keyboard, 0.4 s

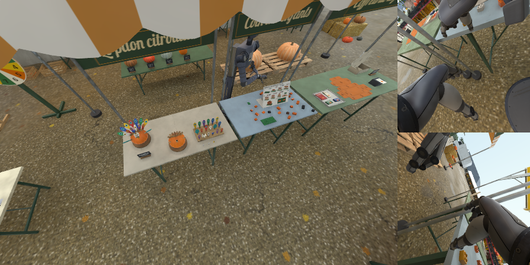R 1028 1382 1915, 62 78 -12, 63 -40 67, 62, tips 15 -7 124, 15 96 126, 6 44 75, -9 40 66, -21 39 60. L 895 1413 2079, -5 100 2, -84 -6 53, 96, tips 15 12 123, 21 -106 124, 4 -106 125, -13 -107 122, -28 -104 102. Base. Camera 2259, -3 83 55, 100 4 0

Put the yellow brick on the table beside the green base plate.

R> d38 f12 s53 i4 e5 j17 x25 thumb 0 12 0 index 0 -6 0
